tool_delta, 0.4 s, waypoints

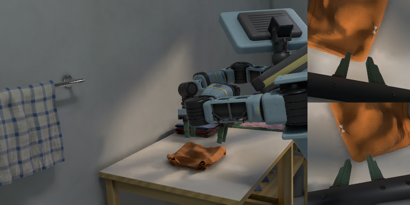R 135 449 1556, -2 98 -19, -65 -16 -74, 36. L 261 454 1460, -21 98 -3, 50 13 86, 36. Base. Camera 1280, -1 18 98, 100 7 0

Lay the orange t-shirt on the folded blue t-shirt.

R500483500499501491500 L502517500503500512500 B500500500
